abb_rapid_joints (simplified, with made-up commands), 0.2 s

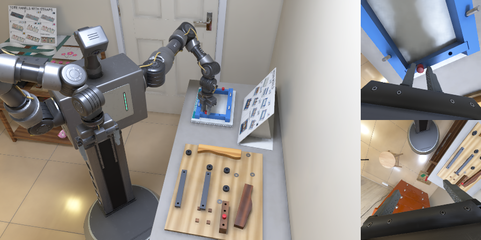R joints 161 17 -125 122 -43 52 -163, 365 -131 495, 0 0 -100, 0 100 0, 110. L joints 83 127 -123 118 -53 -13 -11, 48 605 68, 0 0 -100, 100 6 0, 27. Torso joints 801. Base. Camera 1115 -320 1282, -61 42 -67, 58 82 -1
T_ROB_R: MoveAbsJ [161.3,16.7,-124.6,122.3,-42.9,52.1,-163.1], v10, fine, tool0;
T_ROB_R: g_MoveTo 110.0;
T_ROB_L: MoveAbsJ [82.7,126.7,-123.1,118.2,-52.9,-13.2,-10.6], v10, fine, tool0;
T_ROB_L: g_MoveTo 27.5;
Set_torso [800.7];
Set_base [0.0,0.0,0.0];

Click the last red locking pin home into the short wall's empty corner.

T_ROB_L: MoveAbsJ [82.5,126.8,-122.8,118.4,-53.0,-13.1,-10.5], v10, fine, tool0;
